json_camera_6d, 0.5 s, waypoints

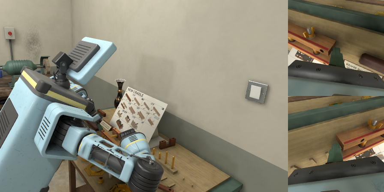R -65 328 1159, 3 66 75, -65 -56 52, 0. L -268 231 1420, 46 86 20, -47 5 88, 0. Base. Camera 1487, 7 -95 -30
{"right": {"position": [-0.065, 0.328, 1.159], "rotation": [-0.761, 0.499, -0.415, -0.648, -0.559, 0.517], "gripper": 0.000}, "left": {"position": [-0.268, 0.231, 1.420], "rotation": [-0.752, 0.501, -0.428, -0.471, 0.047, 0.881], "gripper": 0.000}, "base": [0.000, 0.000, 0.000]}

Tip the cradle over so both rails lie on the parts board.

{"right": {"position": [-0.064, 0.326, 1.158], "rotation": [-0.759, 0.507, -0.409, -0.651, -0.565, 0.507], "gripper": 0.026}, "left": {"position": [-0.270, 0.227, 1.419], "rotation": [-0.749, 0.506, -0.427, -0.468, 0.052, 0.882], "gripper": 0.000}, "base": [0.000, 0.000, 0.000]}
